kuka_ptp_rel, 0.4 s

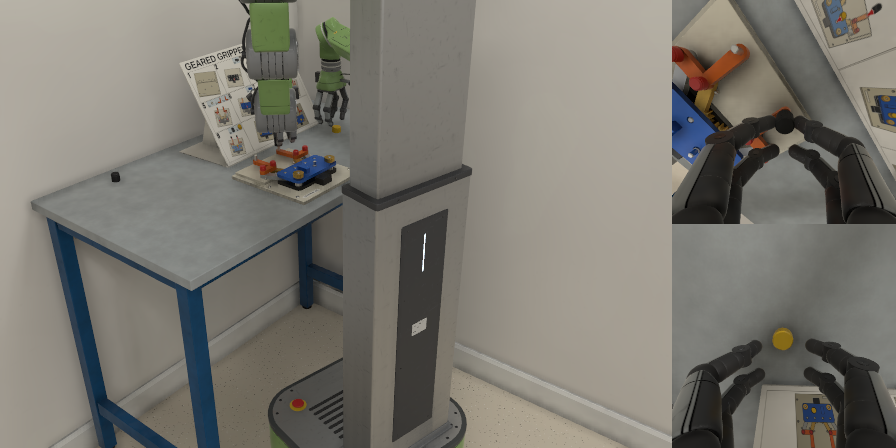R joints 12 -6 57 41 143 112 21, 515 -292 42, 0 0 -100, -34 94 0, 48, tips 18 -32 147, 18 32 147, -18 31 146, -18 -31 147. L joints -35 12 5 93 125 146 -45, 412 -48 70, -5 -2 -100, 92 -38 -4, 17, tips 19 17 147, 18 -16 146, -18 -12 145, -18 13 145. Torso joints 828. Base. Camera -1074 956 776, 69 -55 -48, -62 -78 -1

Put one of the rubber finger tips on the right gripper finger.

R: PTP_REL {A1 0.01, A2 -0.05, A3 0.03, A4 0.03, A5 0.00, A6 0.01, A7 -0.01}
R: GRIP(47.7)
L: PTP_REL {A1 -0.05, A2 0.36, A3 -1.62, A4 -0.73, A5 3.22, A6 -4.22, A7 3.19}
L: GRIP(2.4)
